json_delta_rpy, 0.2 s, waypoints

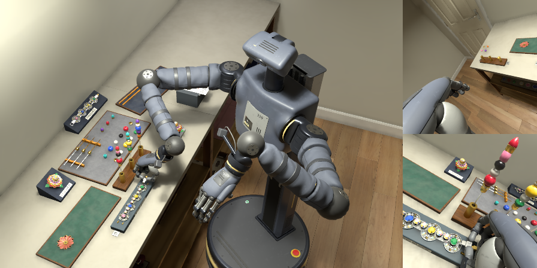R 529 -152 38, 19 9 -98, 55 -84 4, 3, tips 18 34 106, 19 58 108, 6 45 65, -10 42 58, -22 41 52. L 531 300 374, 0 0 -100, -100 0 0, 96, tips 15 12 123, 21 -106 124, 4 -106 125, -13 -107 122, -28 -104 102. Base. Camera 1019 937 1420, -41 -59 -69, -83 56 1

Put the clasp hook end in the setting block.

{"right": {"position": {"x": 0.4, "y": 0.6, "z": -4.7}, "rotation": {"roll": 3.9, "pitch": -5.9, "yaw": -0.1}, "grip": 0.00, "thumb": {"thumb_x": 0.0, "thumb_y": 2.8, "thumb_z": -1.6}, "index": {"index_x": 0.4, "index_y": -2.9, "index_z": -1.9}, "middle": {"middle_x": 0.0, "middle_y": -0.5, "middle_z": 0.4}, "ring": {"ring_x": -0.2, "ring_y": 0.2, "ring_z": -0.2}, "little": {"little_x": 0.3, "little_y": 0.1, "little_z": 0.5}}, "left": {"position": {"x": 0.3, "y": 0.1, "z": -0.1}}}
